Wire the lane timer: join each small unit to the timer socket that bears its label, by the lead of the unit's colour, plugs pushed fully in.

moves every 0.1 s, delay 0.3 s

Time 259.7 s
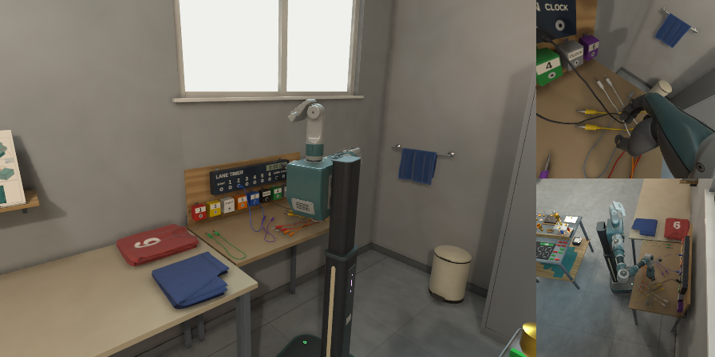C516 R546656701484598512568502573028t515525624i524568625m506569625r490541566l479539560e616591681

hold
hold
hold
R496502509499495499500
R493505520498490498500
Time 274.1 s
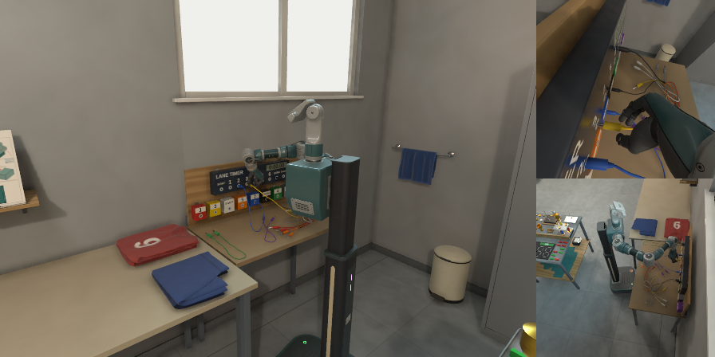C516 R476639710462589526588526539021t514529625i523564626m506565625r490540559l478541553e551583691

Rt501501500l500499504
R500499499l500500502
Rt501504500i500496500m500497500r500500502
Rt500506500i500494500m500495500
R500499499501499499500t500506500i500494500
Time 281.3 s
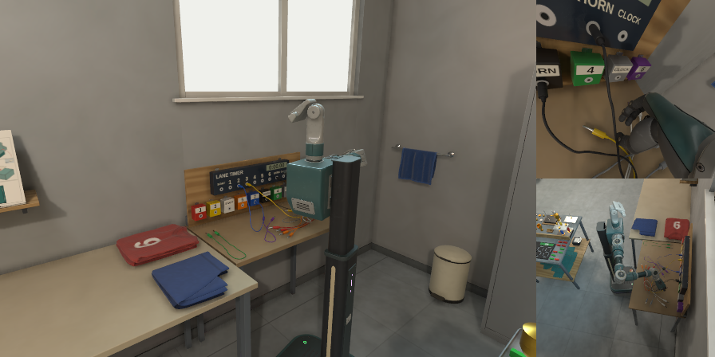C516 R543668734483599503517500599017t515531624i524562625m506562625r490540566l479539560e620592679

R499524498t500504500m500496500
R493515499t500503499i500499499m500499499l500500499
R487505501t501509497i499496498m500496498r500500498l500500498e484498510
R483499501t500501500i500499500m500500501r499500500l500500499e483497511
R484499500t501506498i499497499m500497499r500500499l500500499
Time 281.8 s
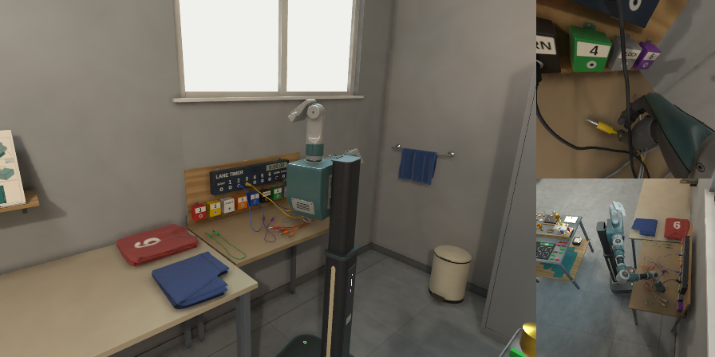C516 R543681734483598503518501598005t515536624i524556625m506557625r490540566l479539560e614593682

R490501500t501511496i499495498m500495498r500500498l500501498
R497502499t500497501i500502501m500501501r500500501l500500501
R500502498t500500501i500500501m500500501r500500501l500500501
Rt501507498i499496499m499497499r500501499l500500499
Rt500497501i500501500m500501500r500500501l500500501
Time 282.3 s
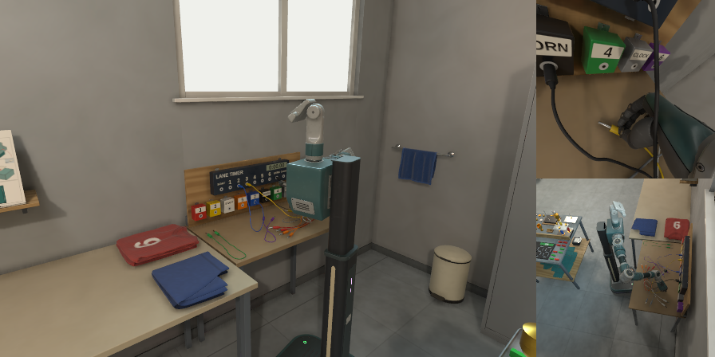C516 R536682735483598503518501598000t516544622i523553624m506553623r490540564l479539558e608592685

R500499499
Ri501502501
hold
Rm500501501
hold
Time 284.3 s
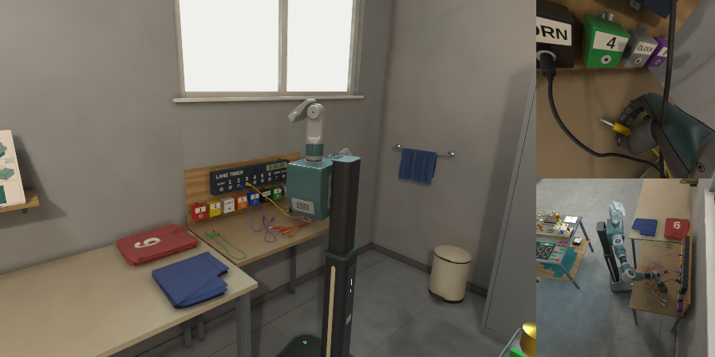C516 R536687735482598503518500598023t515528624i524565626m506565625r490540566l478539560e605593686

R503500499503497499500
R503501499503496499500i500494500m500496501
R502501498502497500500t500504500i500494499m500496500
R501501498501498500500t499501500i500494499m500496500
R501502498t499499500i499499500m500495500
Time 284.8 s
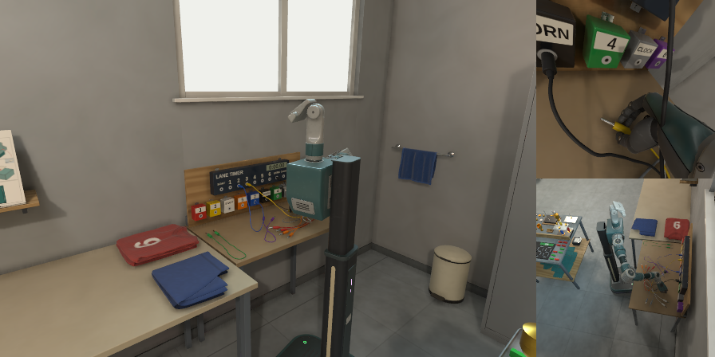C516 R536687735483598506515497599014t516532624i524560626m506562625r490540566l478539560e606593686

Rt500502500i499499500m500501500
Rt501510498i499496499m500498499r500500499l501500499
Rt501518494i499492497m500495497r500500497l501500497
Rt502521492i498489496m499492496
Rr500500497l501500497
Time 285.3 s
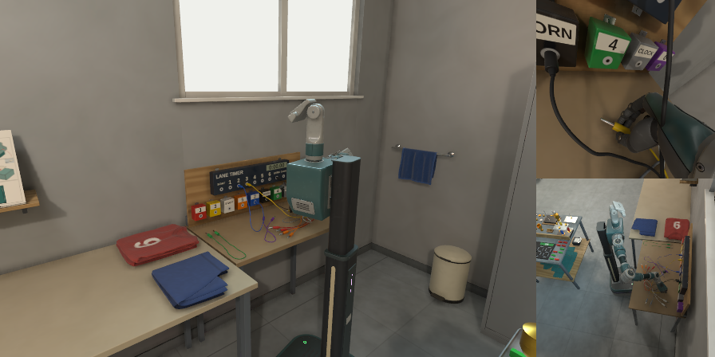C516 R536687735483598506513496599012t515532625i524558626m506560625r490540566l479539560e606594686

Ri497488496m499491497r500500497l501500497
R501501498
Rr500500497l500500498
Rr500500497l500500498
R504499498
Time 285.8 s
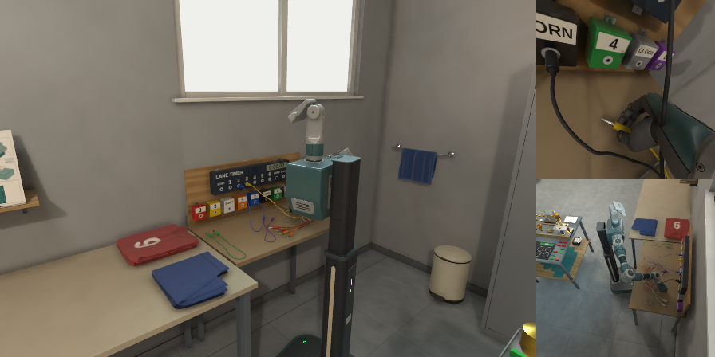C516 R536687735483598506513496599009t515534624i524558626m506559625r490540561l479539555e606594686

R509497499
R515495499r499501498l500501499
R519491499
R522487499
R524484498r500502499l500501499
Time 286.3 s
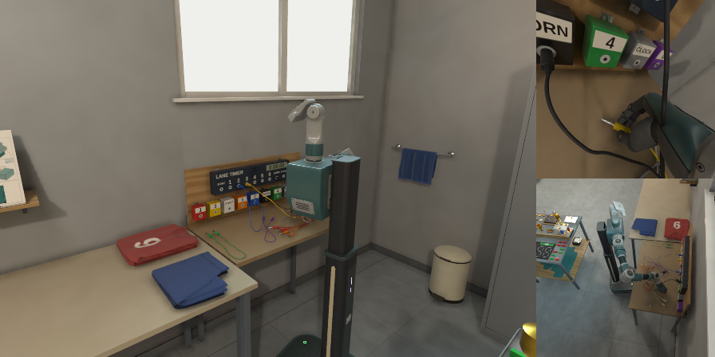C516 R540687736483598506513496599009t515534624i523557626m506559625r490540558l479539553e610593684

R524481497
R522478496
R519475494
R517474492
R514473490
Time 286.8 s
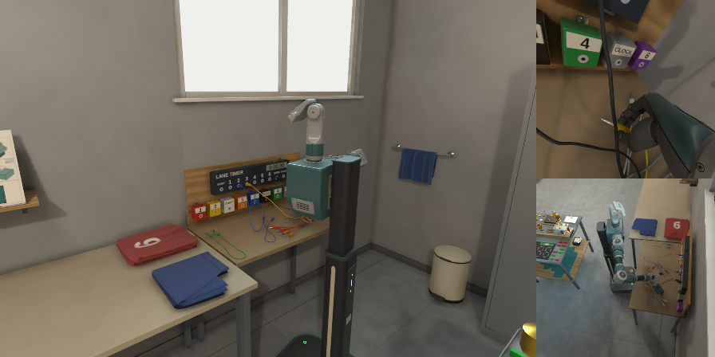C516 R551678735483598506513496599009t515534624i523557626m506559625r490542556l478541551e623592676

R512473488
R511474486
R510475484
R509476482
R509477480t501519494r500501499l500501499
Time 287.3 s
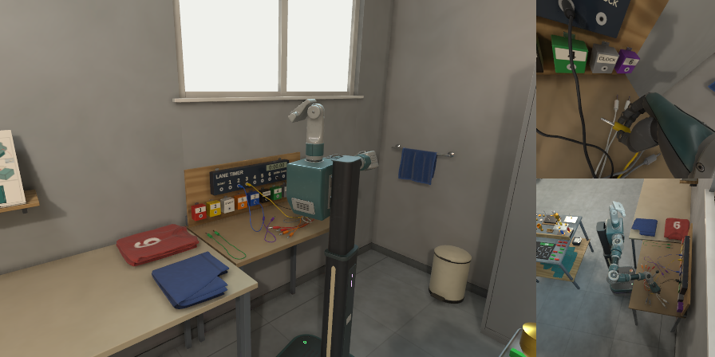C516 R559665730483598507513496599009t515534624i523557626m506558625r490542556l478541551e635592665

R508478479
R507479478
R502477483498500499500
R495474488497500498500e502503498
R482470488497499497500
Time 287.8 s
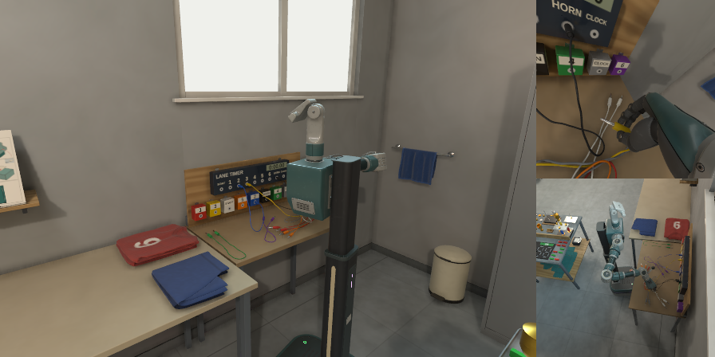C516 R564653720483598507513495599009t515534624i523557626m506558625r490543556l478542551e642592655

R470469483497499496500
R461472480496500495500
R456477479496500494500
R454482478497500494500
R453485477497500494500
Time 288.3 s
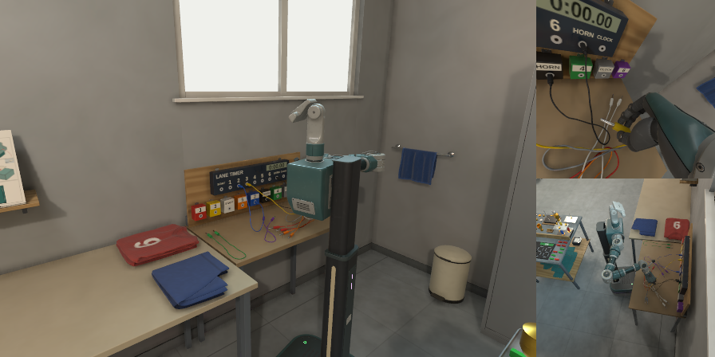C516 R554639712488599501513500599009t514534624i523557626m506559625r490543556l478542550e637592663

R453488477497500495500
R452491478497500495500
R453493478496501495500e442491529
R452494478496501495500e441490525
R453496478496501497500e444490518
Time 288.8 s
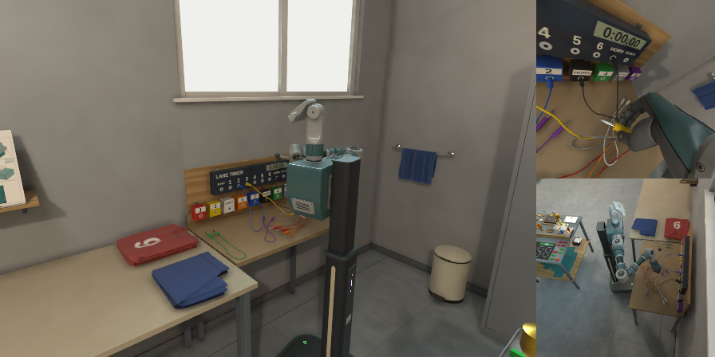C516 R530631701498600496513504599009t514534624i523557626m506559625r490543556l478542550e610589684

R453499478495501499500
R454500479496501502500e451491507
R453501479497501504500e455488504
R454502479498501505500
R454504478498500506500t503520493i499490496m500491496
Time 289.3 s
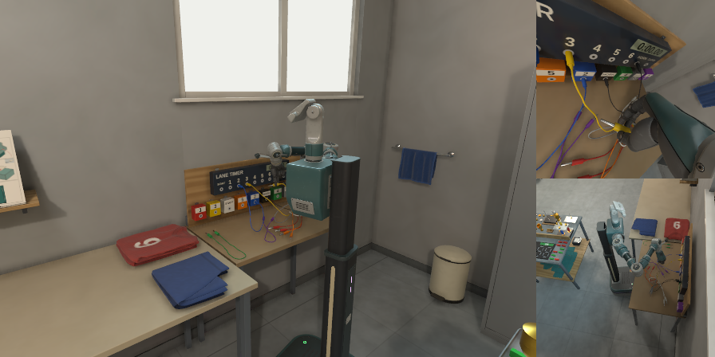C516 R506630690502599488515511598009t514534624i523556626m506559625r490543556l478542550e580584693

R455507479498500507500
R454508479498501507500
R454509480499501506500
R454512480499500506500
R456514481500500507500
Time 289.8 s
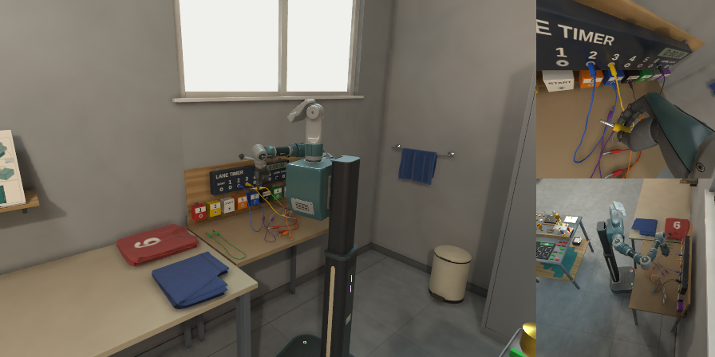C516 R481633679492598484515517597009t514533624i524556625m507559625r490543556l478542550e558582692

R457516481499501507500
R457518482499501507500t504520493i497491496m499490495
R457521483499500506500
R458524484500500506500
R460527486500500507500
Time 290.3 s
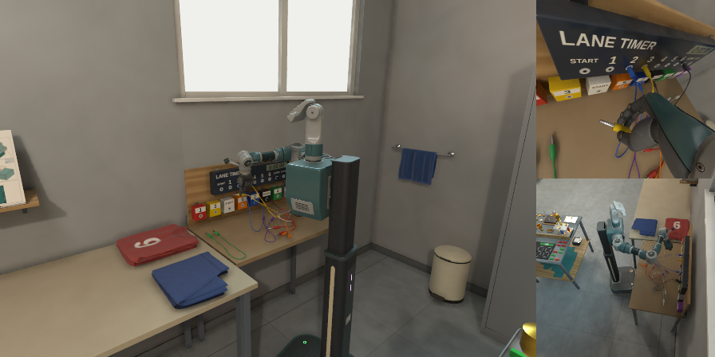C516 R457641670481597483514520597009t514533624i524556625m507559625r490543556l478542550e538587687

R462530487499500507500
R464533489499501507500
R467537492499501506500
R471539495499500506500
R478535497499500506500
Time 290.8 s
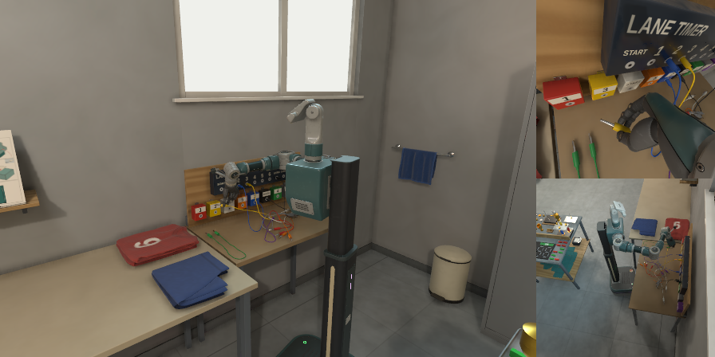C516 R436656663471594481512523597009t515533624i523556625m507558625r490543556l478542550e523596679

R487527499499501505500
R497515502499505503500
R504505504500509501500
R507501504501513500500
R507500504501516500500
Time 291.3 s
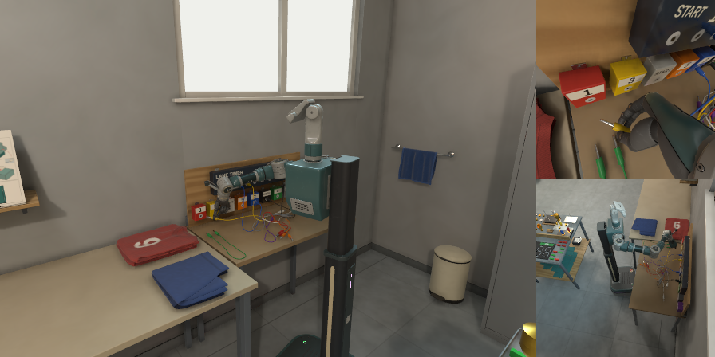C516 R426671662463591480512526596009t515533625i523557625m507558625r490543556l478542550e518606673

R507500504500518500500
R508500504500518500500
R508501504500517500500
R507500504500516500500
R504500502500510500500
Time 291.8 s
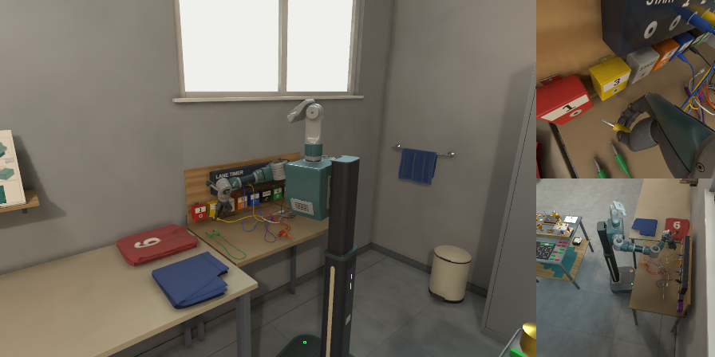C516 R429672666459591491538526589009t515533625i523557625m507558625r490543556l478542550e517607672

hold
hold
hold
R503499501500507500500
R506500503500514500500
R507500503500517499500
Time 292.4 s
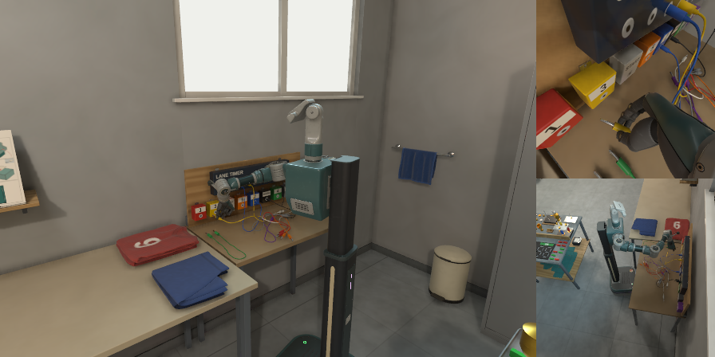C516 R431672667458590497551526582009t515533625i523557625m507558625r490543556l478542550e516608671

R507500503501517499500
R506500503501515500500
R506500503500512500500t504520493i499491497m499491496
R504500502500507500500
hold
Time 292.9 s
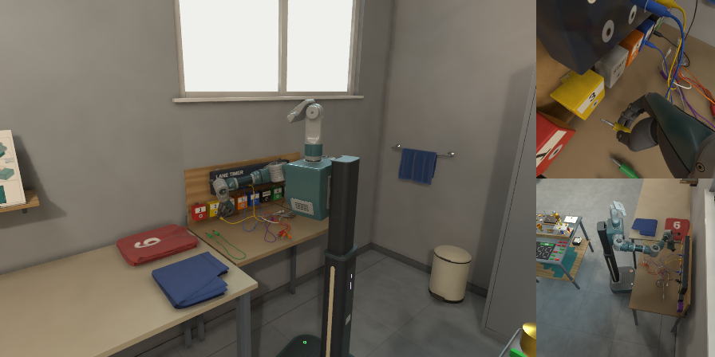C516 R434672670459591508569526567009t515533625i523557625m507558625r490543556l478542550e514609668

hold
hold
hold
R497497504497500498500
R493495509494499496500
R491493511493499494500
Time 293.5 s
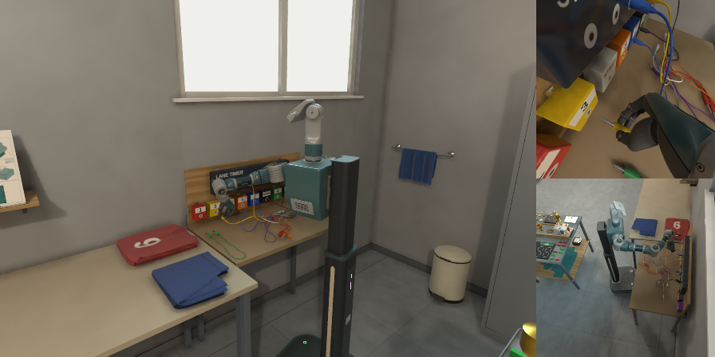C516 R435673671459591511575526561009t516533625i524557626m506558625r490543556l478542550e513609668

R493494508493499494500
R495496506
R497498504
R498499503
R498499502
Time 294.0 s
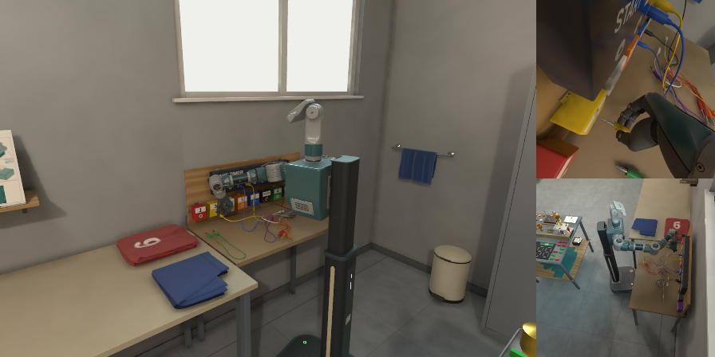C516 R432671675467594501576526559009t516533625i524557626m506558625r490543556l478542550e509607664

R498499501
hold
hold
hold
R500500501
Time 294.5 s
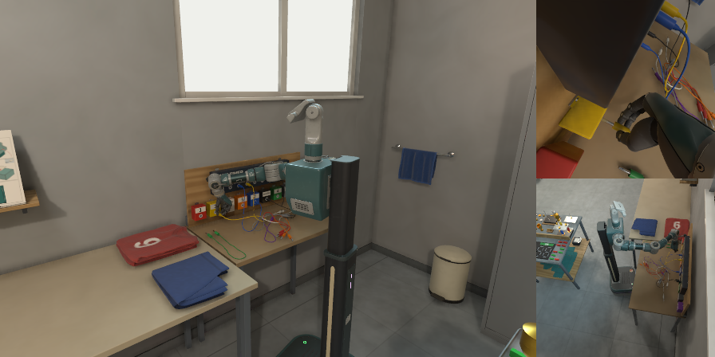C516 R430670677467594501576526559009t516533625i524557626m506558625r490543556l478542550e508607663

R499500502501500501500
R498500503
R498499503502501501500
R497498502
R497498502501500501500
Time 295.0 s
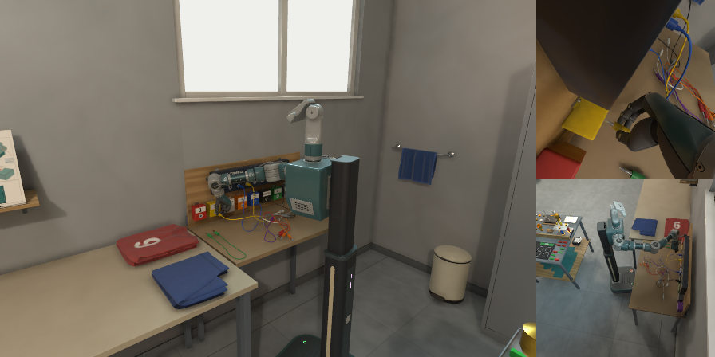C516 R430670678466594502576526559009t516533625i524557626m506558625r490543556l478542550e508607663

R497499503501500501500
R498499503t503520492m499493496
hold
hold
hold
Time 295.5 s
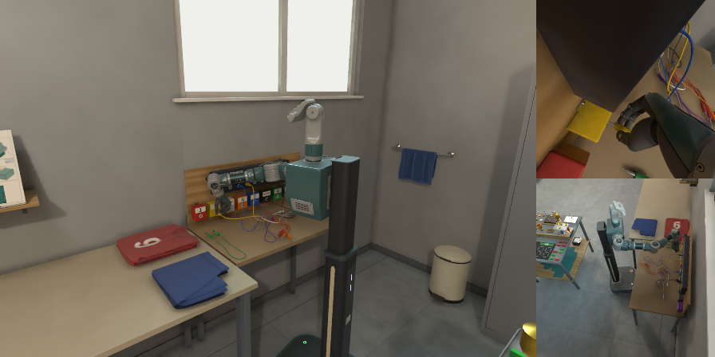C516 R429670680465594504576526559009t515533625i524557626m506558625r490543556l478542550e507607662

R500500499t502515495i498493497m500494498
Rt501505499i499497499m500498499
R500501497500501500500t500499500i500501500m500501500
R501501496501503501500t500499500i500501500m500501500
R503502492503507502500t500498500i500502500m500502500
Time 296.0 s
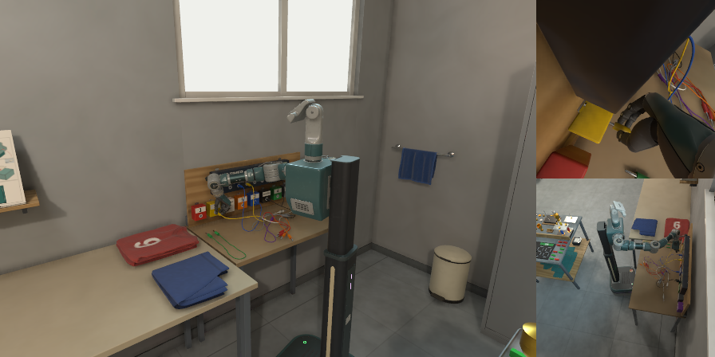C516 R428671680465594504576526559010t515533624i524558626m506559625r490543556l478542550e507607662

R506502489506512503500t500498500i500502500m500502500
R508501486508516504500t500497500i500504500m500503500
R508500486508517504500t500498500i500503500
R507500488507516504500t500499500i500504500m500501500r500499502l500499501
R505501491506514503500r500498506l501498505
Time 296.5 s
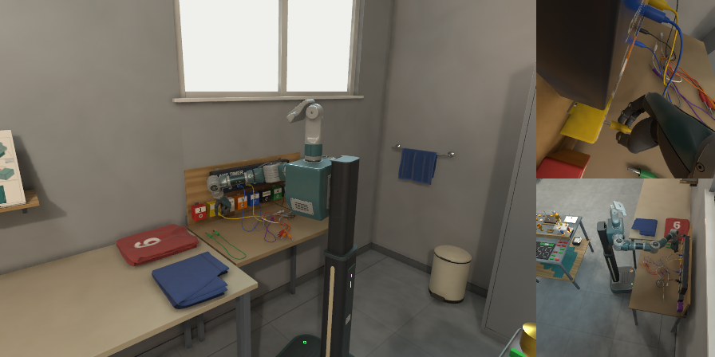C516 R430671677463591516584526548016t515530624i524561626m506562625r490543556l478542550e507608661

R503500495504509502500m500501501r500499505l500498504
Rr500498504l501498506
Rr500499505
Ri499499500r500499505l501500504
Rt500503500i499495500m501497500
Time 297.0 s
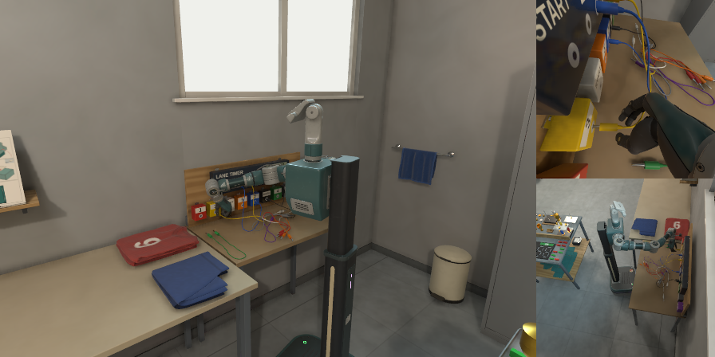C516 R432672674463587531591526533020t515529624i524565626m506564626r490541561l478540555e506610659

R501499498t500505500i500493500m501494500
Rt500505500i500493500l500500501
R501499498t500505500i500493499m500494499
Rt500505500i500493500m500494500
Rt500505500i500494500m500494500
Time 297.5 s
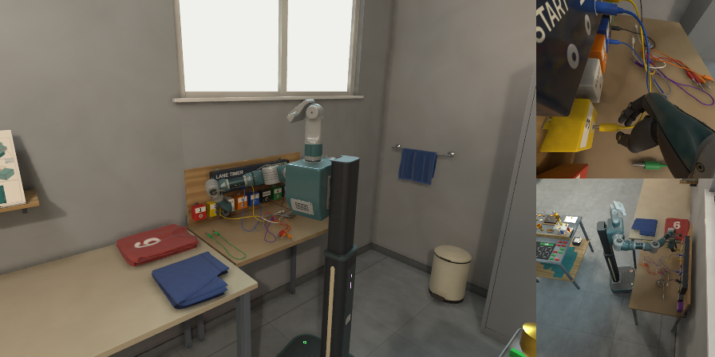C516 R432671674463588531591527533011t515533624i524559626m507559626r490540566l479539559e506610659

Rt500505500i500494500m500494500
R500499500t500500499i500498499m499493499
Rt500500499m499493499
R498500501t501511497i498494498m499495497
R497500503t503525492i497489496m499491494r500501498l500500498
